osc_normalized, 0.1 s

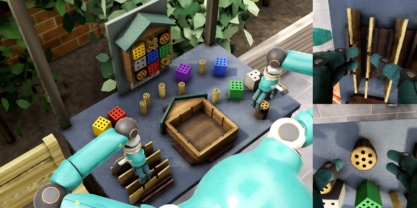R 306 -421 98, -1 0 -100, 1 100 0, 71, tips 0 -45 146, 12 43 147, -12 43 147. L 355 157 91, -17 0 -99, 99 -1 -17, 18, tips 0 18 146, 12 -17 146, -12 -17 146. Base. Camera -215 451 1222, 54 -36 -76, -61 -79 -5

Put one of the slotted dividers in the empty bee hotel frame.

[0.000, 0.000, 0.000, 0.000, 0.000, 0.000, -0.12, 0.000, 0.000, 0.000, 0.000, 0.000, 0.000, 0.000, 0.000, 0.000, 0.003, -0.057, -0.036, 0.000, 0.000, 0.000, 0.84, 0.000, -0.014, 0.000, 0.000, 0.009, 0.000, 0.000, 0.009, 0.000, 0.000, 0.000, 0.000]
